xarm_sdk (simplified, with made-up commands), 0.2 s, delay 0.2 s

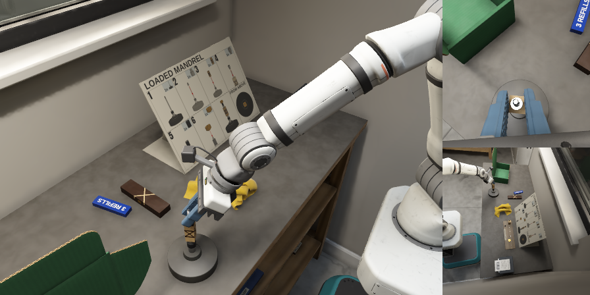R 512 405 165, 46 33 -82, 59 -81 0, 18. Camera 190 775 752, 42 -65 -63, -84 -54 0
arm.set_servo_cartesian([512.0, 404.7, 165.5, 179.9, -34.5, 36.0])
arm.set_gripper_position(137)

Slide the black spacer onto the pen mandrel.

arm.set_servo_cartesian([509.4, 403.1, 166.2, 180.1, -34.3, 35.7])
arm.set_gripper_position(228)
